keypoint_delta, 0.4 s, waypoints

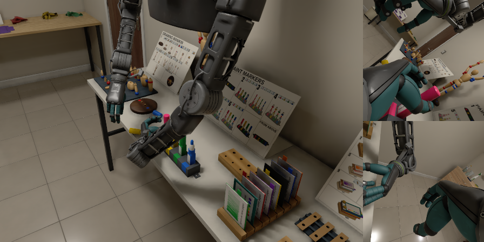R -255 617 987, -9 100 0, -12 -1 -99, 50, tips 15 14 124, 24 79 126, 6 80 126, -10 40 66. L -74 652 995, 74 1 68, 68 -3 -74, 42, tips 16 -17 124, 24 -75 126, 7 -74 125, -10 -41 61. Base. Camera 1585, 1 54 84, 100 -1 0

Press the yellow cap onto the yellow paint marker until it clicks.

R537574575480496511465495504t500500501i500500500r500500500 L493473447491538506495539497t499499500i500501500m500499500r500500505 B500500500
